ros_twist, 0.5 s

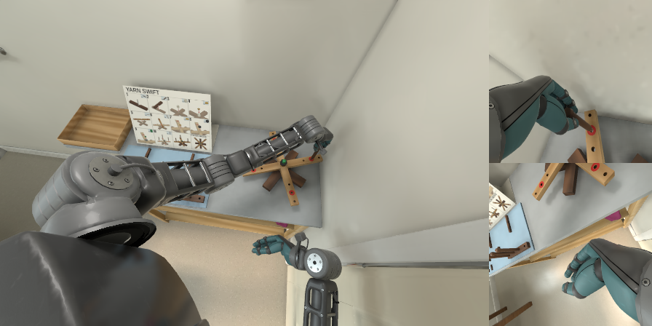R 252 79 172, -87 36 -33, 46 37 -80, 10, tips 15 34 125, 21 59 125, 4 59 125, -12 60 122. L 695 290 171, 3 1 -100, -100 -6 -3, 6, tips 16 -37 124, 24 -59 125, 6 -56 125, -10 -43 56. Base. Head 61 62. Camera 192 56 878, 23 41 -88, 87 -49 0

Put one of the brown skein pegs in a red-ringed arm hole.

right_twist: {linear: {x: 0.000, y: 0.000, z: 0.000}, angular: {x: 0.00, y: 0.00, z: 0.00}}
right_gripper: {position: 0.010}
right_thumb: {thumb_x: 0.000, thumb_y: 0.000, thumb_z: 0.000}
right_index: {index_x: 0.000, index_y: 0.000, index_z: 0.000}
right_middle: {middle_x: 0.000, middle_y: 0.000, middle_z: 0.000}
right_ring: {ring_x: 0.000, ring_y: 0.000, ring_z: 0.000}
left_twist: {linear: {x: 0.011, y: -0.001, z: -0.028}, angular: {x: 0.02, y: 0.08, z: 0.00}}
left_gripper: {position: 0.000}
left_thumb: {thumb_x: 0.000, thumb_y: 0.000, thumb_z: 0.000}
left_index: {index_x: 0.000, index_y: 0.000, index_z: 0.000}
left_middle: {middle_x: 0.000, middle_y: 0.000, middle_z: 0.000}
left_ring: {ring_x: 0.000, ring_y: 0.000, ring_z: 0.000}
cmd_vel: {linear: {x: 0.000, y: 0.000}, angular: {z: 0.000}}
head: {pan: 0.00, tilt: 0.00}
